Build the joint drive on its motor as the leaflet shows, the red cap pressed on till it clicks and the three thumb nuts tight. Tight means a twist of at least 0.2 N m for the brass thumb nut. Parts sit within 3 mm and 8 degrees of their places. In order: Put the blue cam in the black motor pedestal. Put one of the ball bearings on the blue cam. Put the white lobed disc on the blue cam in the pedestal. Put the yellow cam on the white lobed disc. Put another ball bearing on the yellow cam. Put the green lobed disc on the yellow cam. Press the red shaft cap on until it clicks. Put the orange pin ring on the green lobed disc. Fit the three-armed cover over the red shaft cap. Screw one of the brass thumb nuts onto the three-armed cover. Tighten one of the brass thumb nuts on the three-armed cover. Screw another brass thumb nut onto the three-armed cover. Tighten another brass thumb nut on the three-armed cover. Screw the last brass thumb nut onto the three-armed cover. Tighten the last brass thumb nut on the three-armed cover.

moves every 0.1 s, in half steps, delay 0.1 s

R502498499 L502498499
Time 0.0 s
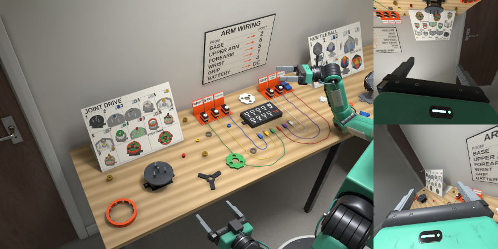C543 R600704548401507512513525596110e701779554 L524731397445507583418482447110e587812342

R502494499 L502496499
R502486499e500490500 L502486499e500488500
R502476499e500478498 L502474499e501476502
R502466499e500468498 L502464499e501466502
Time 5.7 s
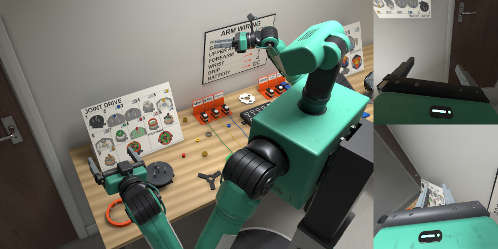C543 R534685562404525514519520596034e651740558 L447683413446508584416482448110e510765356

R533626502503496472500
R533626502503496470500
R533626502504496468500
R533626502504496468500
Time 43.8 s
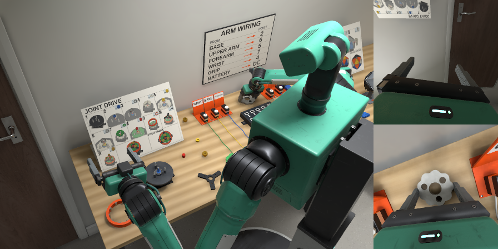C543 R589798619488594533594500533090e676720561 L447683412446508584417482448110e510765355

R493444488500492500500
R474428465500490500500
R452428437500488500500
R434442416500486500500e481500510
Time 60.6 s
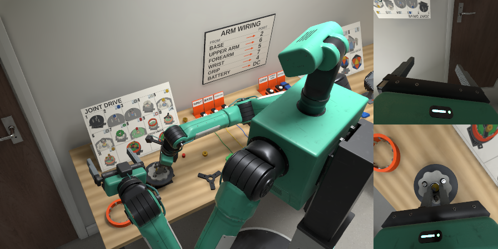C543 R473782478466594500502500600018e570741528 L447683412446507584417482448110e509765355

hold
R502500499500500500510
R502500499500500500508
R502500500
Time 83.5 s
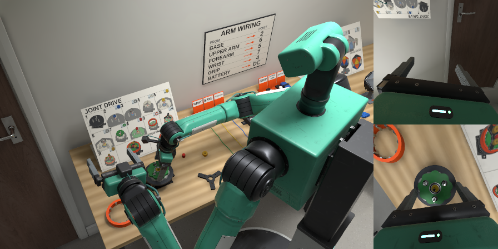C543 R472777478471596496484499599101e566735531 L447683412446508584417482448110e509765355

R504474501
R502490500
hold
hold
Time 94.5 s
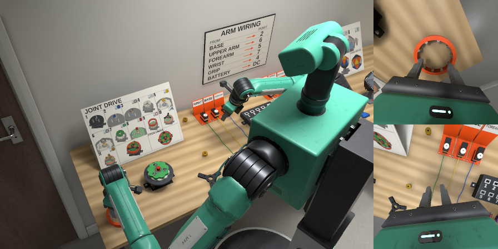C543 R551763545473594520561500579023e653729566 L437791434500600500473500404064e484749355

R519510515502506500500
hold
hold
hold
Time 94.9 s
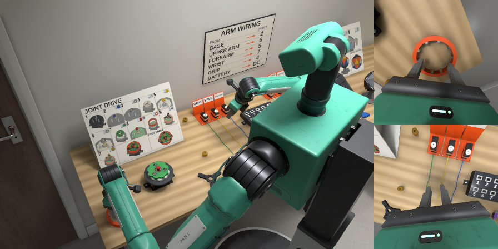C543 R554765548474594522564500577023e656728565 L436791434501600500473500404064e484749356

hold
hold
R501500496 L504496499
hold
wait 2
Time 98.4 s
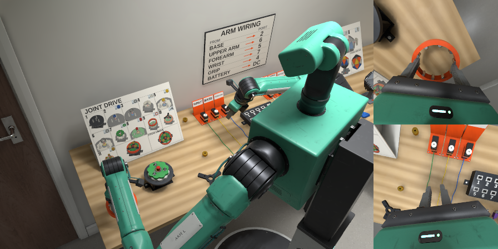C543 R554765547474594522564500577023e656728565 L442777438500600500467500406083e472736354

L565438580500506500500e443454556
R502498500 L573460588500506500500e452470573
L576476593500508500500e461480585
L578486595502508500500e471490594
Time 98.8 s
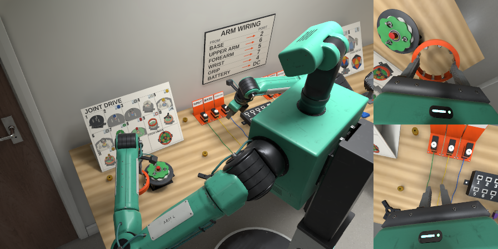C543 R554765547474594522564500577023e656728565 L456766456500600500462500407083e462728368

L573494590502506500500e482500592
L564500577500504498500e487502585
L543510552500504498500e490494557
L526518529502504500500e497498530
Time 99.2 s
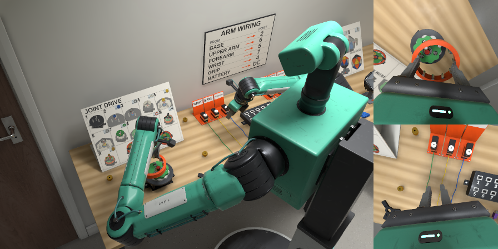C543 R554765548474594522564500577023e656728565 L470766475500600500458500409083e458728385

L512512511
L504502501
hold
hold
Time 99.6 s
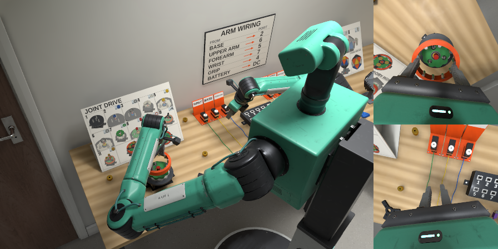C543 R554765548474594522564500577023e656728565 L473769477500600501457501410083e459728386

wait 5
L503502497500498500500
L505508495500496500500
L507510496502496500500
L507510496502496500500
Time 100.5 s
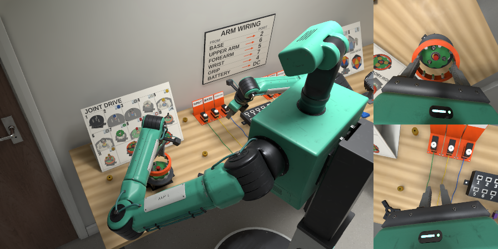C543 R554765548474594522564500577023e656728565 L473770477500600501459501409083e459729385

hold
hold
hold
hold
hold
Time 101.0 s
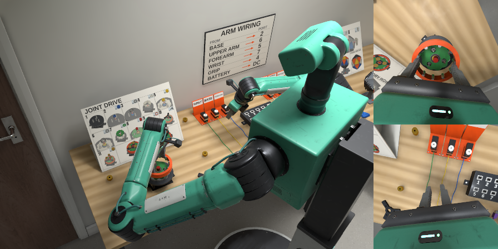C543 R554765548474594522564500577023e656728565 L474771476500600501460501408083e459729385

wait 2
L500498498
L501500496
L503504497
L502508499
L502508500
L500508498
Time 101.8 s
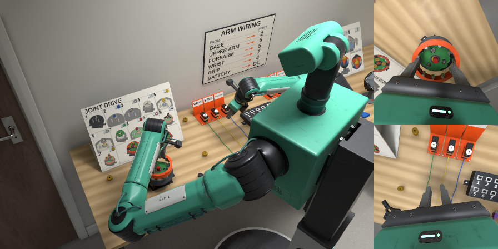C543 R554765547474594522564500577023e656728565 L474773476500600501460501408083e460730385

L500508498
L500508498
L502508499
L502508499
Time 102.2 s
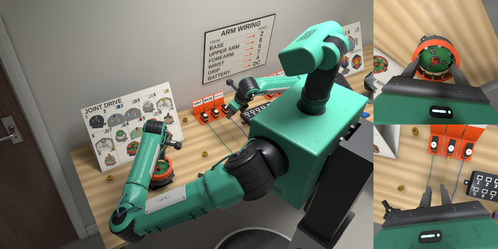C543 R554765547474594522564500577023e656728565 L474775476500600501460501408083e460731384

L502506499
L502504499
L500504498
L500506498
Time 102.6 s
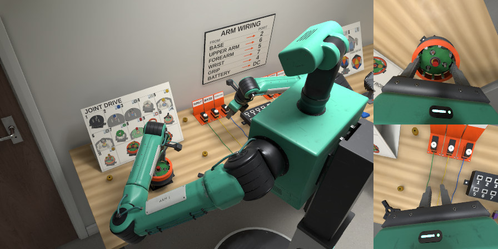C543 R554765548474594522564500577023e656728565 L474777476500600501460501408083e461731384

L500508498
L502508499
L502508499
L500508498
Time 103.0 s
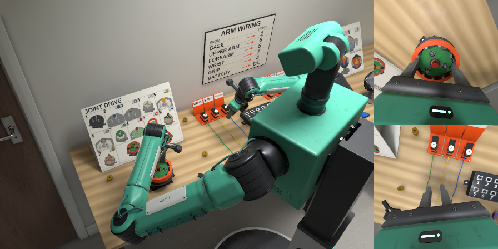C543 R554765548474594522564500577023e656728565 L474780476500600501460501408083e461732384

L500506498
hold
hold
L500500498500500500493
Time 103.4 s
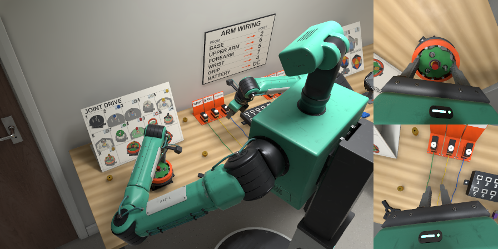C543 R554765548474594522564500577023e656728565 L474780476500600501460501408083e461732384

L500498498
hold
hold
hold
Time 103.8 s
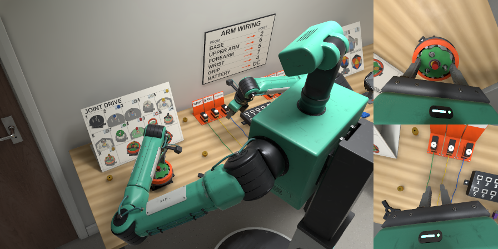C543 R554765547474594522564500577023e656728565 L474780476500600501460501408076e461732384

hold
L500472498
L500450498
L502462499
L502488499
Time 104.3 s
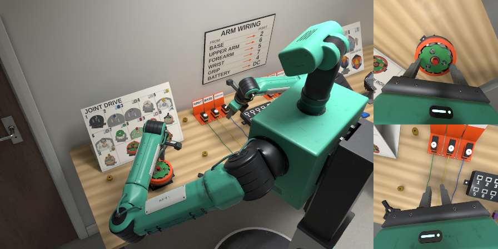C543 R554765547474594522564500577023e656728565 L474774476500600501460501408076e460730385

hold
L500498498
hold
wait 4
L517486496504512501462
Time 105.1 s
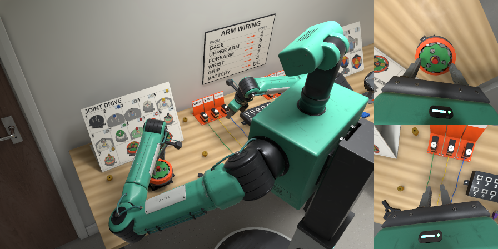C543 R554765548474594522564500577023e656728565 L474773476500600501460501408076e460730385

L541474493508522502500
L574474491510530502500
L601482492509536504500
L615492491511538505500
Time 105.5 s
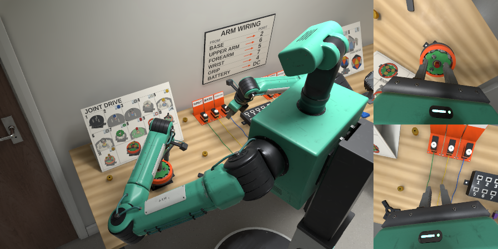C543 R554765547474594522564500577023e656728565 L485769475499600507444505417038e460731384

L618498489511540507500
L618506488511544507500
L616518489512544509500
L607542491512544509500
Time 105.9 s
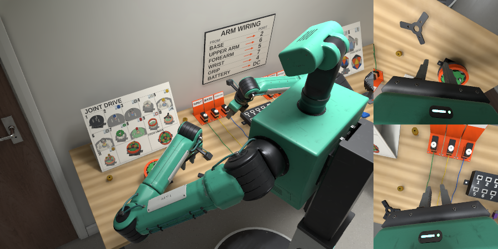C543 R554765548474594522564500577023e656728565 L514770473496598518418507443038e464737389

L594564494510542511500
L567578494510538511500
L543582492510536511500e514518485
L521568491508532508500
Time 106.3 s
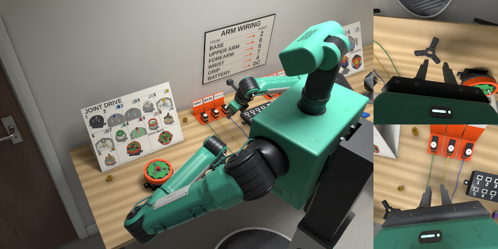C543 R554765548474594522564500577023e656728565 L529784472495597525406504467038e470744390

L506548493506524508500
L501524496503514505500
hold
hold
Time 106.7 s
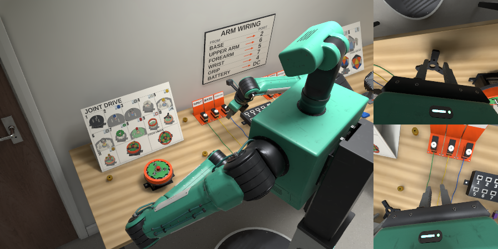C543 R554765548474594522564500577023e656728565 L531793471494595530402500482038e470744388

hold
L502502499500500498500
L505504497
L507510496500502498500
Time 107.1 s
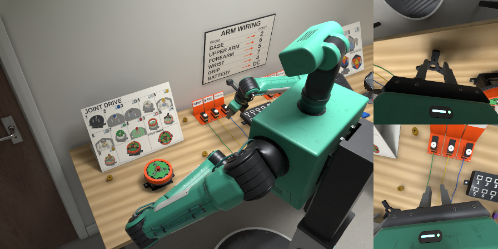C543 R554765548474594522564500577023e656728565 L531794471495595530402501482038e470745387

L507514496
L503516497
L502516499
L500512498
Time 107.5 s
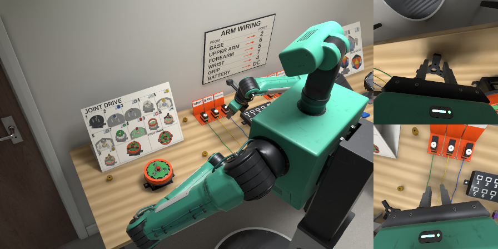C543 R554765548474594522564500577023e656728565 L532797471496595530401501483038e471746386

L500506498
hold
hold
L500500498500502500462
L501498496
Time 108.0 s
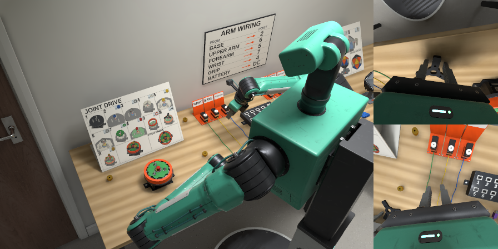C543 R554765548474594522564500577023e656728565 L532798471496595530401501484038e471746386

hold
hold
hold
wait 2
L500472500502488500500
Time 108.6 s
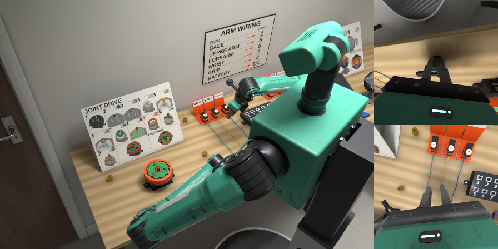C543 R554765548474594522564500577023e656728565 L532798470496595530401501484019e471746386

L493440502502474500500
L473412518500458500500e496496534
L447400532500442500500e492492550
L417412521500428500500e473470537
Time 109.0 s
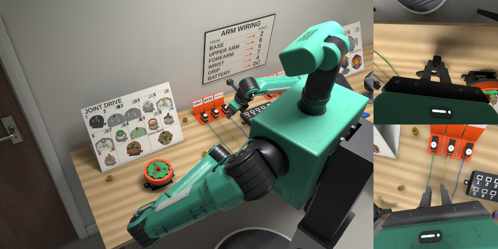C543 R554765547474594522564500577023e656728565 L526781474488595528411502455019e471745392

L395434499500420500500e447434516
L381456492500416502500e440416502
L378476495500418502500e450422494
L380488504502422500500e469450491
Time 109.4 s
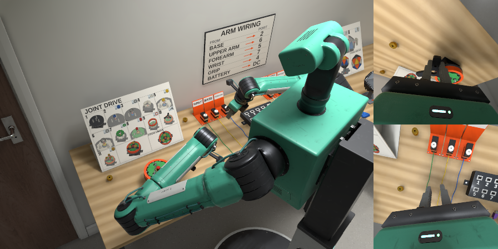C543 R554765547474594522564500577023e656728565 L501771474474595515454501411019e459730393

L390496510502430500500e481468495
L422510508500444500500e486476505
L454518503500460502500e496490509
L482514500500480502500
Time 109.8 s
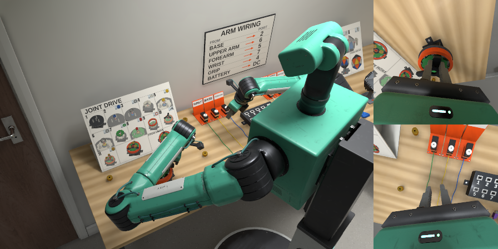C543 R554765548474594522564500577023e656728565 L482773476470595502496501400019e456725393

hold
hold
hold
hold
L500502500
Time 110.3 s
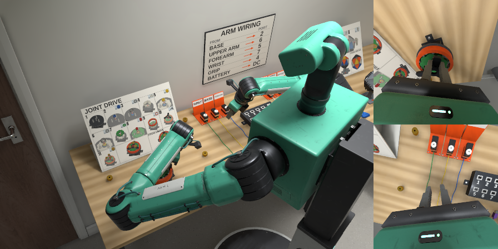C543 R554765548474594522564500577023e656728565 L482774476470595501498501400019e457725393

L500504500500498500500
L502504499
L502502499
L500502498
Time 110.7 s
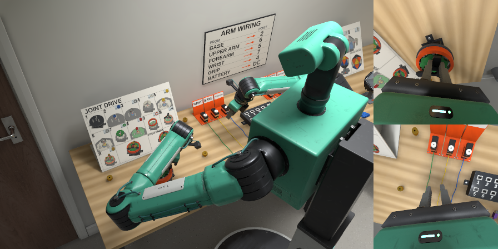C543 R554765548474594522564500577023e656728565 L482775476470595501499501400019e457726393

L500504498
L500506498
L502506499
L500508498
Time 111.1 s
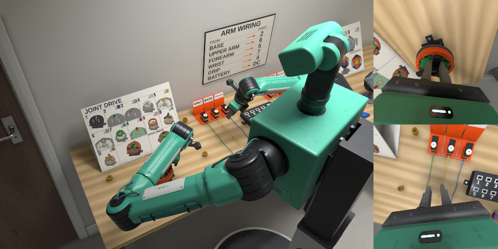C543 R554765548474594522564500577023e656728565 L482776476470595501499501400019e457726393

L500508498
L500510498
L500510498
L500510498
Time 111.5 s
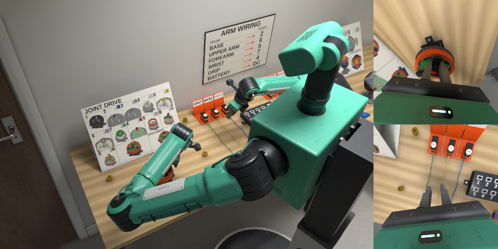C543 R554765548474594522564500577023e656728565 L482779476470595501499501400019e458727392

hold
L500498498
hold
hold
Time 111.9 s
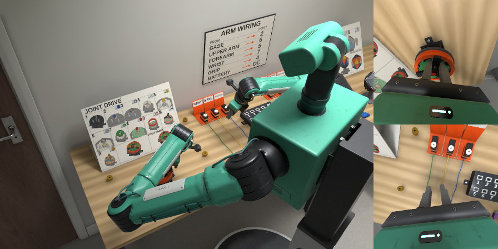C543 R554765548474594522564500577023e656728565 L482779476470595501499501400019e458727392

hold
hold
hold
L500498498500500500511
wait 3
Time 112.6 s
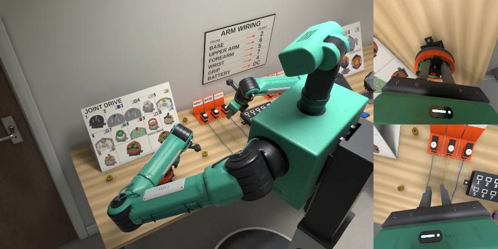C543 R554765548474594522564500577023e656728565 L482779476470595501499501400030e458727392

L500478498500500500514
L496460499
L471464499503490497500
L438478499506480491500
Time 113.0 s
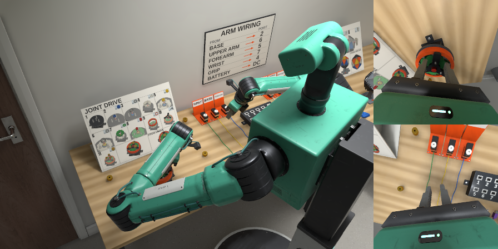C543 R554765548474594522564500577023e656728565 L481774476470596501500501400044e456725392

L403496499507472487500
L379510497510466486500
L370518499510462486500
L369522499508460485500
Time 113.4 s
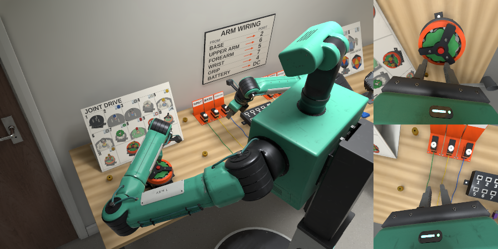C543 R554765547474594522564500577023e656728565 L458774477480598501523505403044e455722384

L370526501506458485500
L374532500506458485500
L386544501506460485500
L405554502503464486500
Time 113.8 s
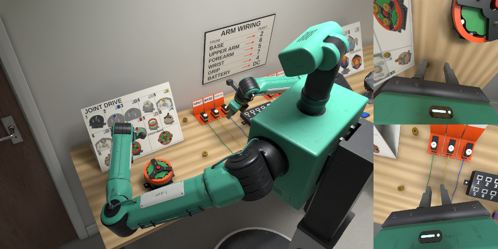C543 R554765548474594522564500577023e656728565 L430781477492600500553504415044e455722388

L440554500502468490500
L471544499501474494500
L492526500501486496500
hold
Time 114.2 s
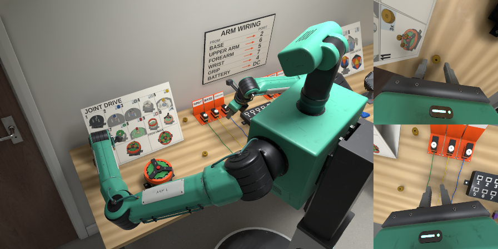C543 R554765547474594522564500577023e656728565 L418792477500600500570500429044e457725393

hold
L502498499500500502500
hold
L502500499
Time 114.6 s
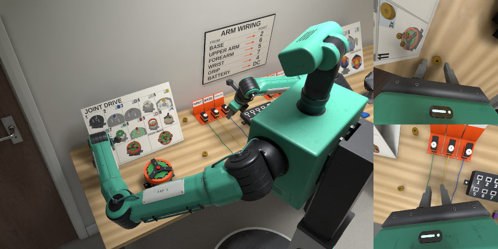C543 R554765547474594522564500577023e656728565 L418793477500600500571500429044e457725393

L505506497
L509514498
L506516499
L502514499
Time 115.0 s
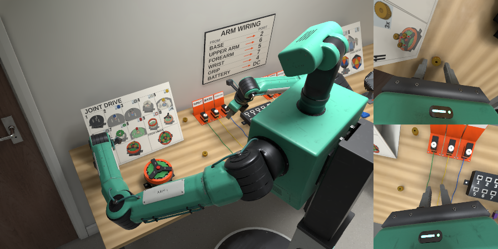C543 R554765547474594522564500577023e656728565 L419795477500600500571500429044e457726393

L500508498
L502504499
hold
hold
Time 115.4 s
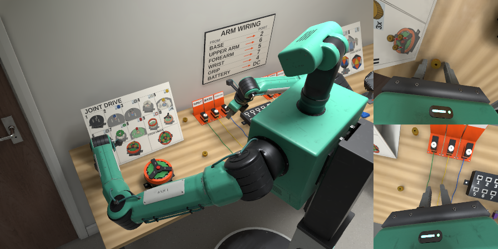C543 R554765547474594522564500577023e656728565 L419797477500600500571500429044e458727394

hold
L500496500502500499460
L500496500502500499460
L500498498500500500460
L502498499500500500475
